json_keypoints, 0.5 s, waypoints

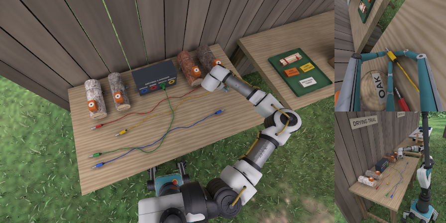R 704 -508 23, 33 -70 -64, -28 58 -77, 32, tips 0 -22 199, 20 11 200, -19 11 199. Base. Camera 239 -17 848, 35 -5 -93, -15 -99 0
{"arm": {"points": [665.1, -424.4, 100.0, 711.4, -523.0, 43.4, 697.0, -493.0, 3.3], "thumb": [0.0, -22.3, 199.2], "index": [20.0, 11.2, 199.8], "middle": [-19.2, 10.9, 199.2]}, "base": [0.0, 0.0, 0.000]}

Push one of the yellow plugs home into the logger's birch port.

{"arm": {"points": [666.1, -426.8, 89.6, 711.2, -522.3, 29.0, 699.7, -498.3, -3.0], "thumb": [0.0, -17.0, 199.7], "index": [14.8, 8.4, 199.1], "middle": [-15.2, 8.9, 199.2]}, "base": [-0.1, 0.1, -0.001]}
